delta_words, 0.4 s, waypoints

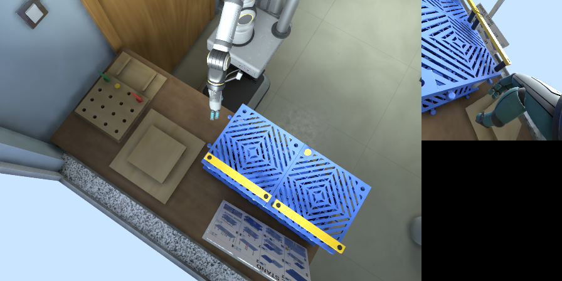R 17 993 346, 0 100 0, -18 0 -98, 42, tips 13 12 104, 17 66 105, 4 67 106. Base. Camera 1264, 0 98 22, 100 1 0

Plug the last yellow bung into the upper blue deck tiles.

R left 152 down 26 away 68 cw 11t500500500i500499501m500500500 B500500500
